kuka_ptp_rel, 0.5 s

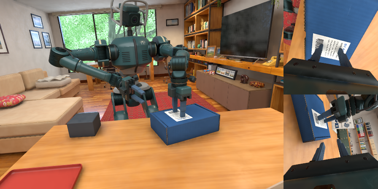R joints 94 45 -124 125 -15 -53 -151, 512 -87 153, 86 43 -29, 32 1 95, 40. L joints 84 -1 -86 33 -96 87 -53, 614 48 92, -1 -1 -100, 100 5 -1, 50. Torso joints 376. Base. Camera 1195 -277 377, -92 26 -29, 29 95 -7

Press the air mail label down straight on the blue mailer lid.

R: PTP_REL {A1 -0.04, A2 -0.13, A3 0.02, A4 -0.34, A5 0.09, A6 0.25, A7 0.08}
L: PTP_REL {A1 -0.93, A2 -0.71, A3 -0.31, A4 -1.55, A5 -0.28, A6 -1.12, A7 -0.77}
L: GRIP(49.7)
